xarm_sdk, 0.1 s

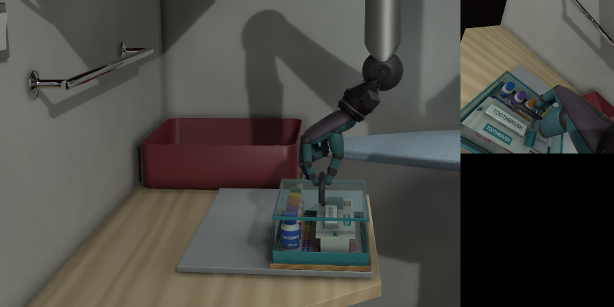R 401 188 152, 0 -1 -100, 94 34 0, 6, tips 15 35 124, 23 57 125, 6 56 126, -10 43 56, -22 42 51. Base. Camera -86 1557 541, 44 -87 -23, -90 -44 -2
arm.set_servo_cartesian([400.8, 187.6, 152.5, -179.8, 0.3, 110.0])
arm.set_gripper_position(53)
arm.move_thumb(14.7, 35.5, 124.2)
arm.move_index(23.1, 56.6, 125.3)
arm.move_middle(5.7, 56.3, 125.8)
arm.move_ring(-9.9, 42.9, 56.1)
arm.move_little(-21.9, 41.8, 51.0)
base.move(0.0, 0.0, 0.0)

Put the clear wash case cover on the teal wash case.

arm.set_servo_cartesian([400.7, 187.3, 154.0, -179.8, 0.3, 110.0])
arm.set_gripper_position(90)
arm.move_thumb(14.7, 31.9, 124.4)
arm.move_index(23.4, 59.8, 125.5)
arm.move_middle(5.7, 59.5, 126.1)
arm.move_ring(-10.1, 42.4, 55.8)
arm.move_little(-21.5, 41.8, 50.9)
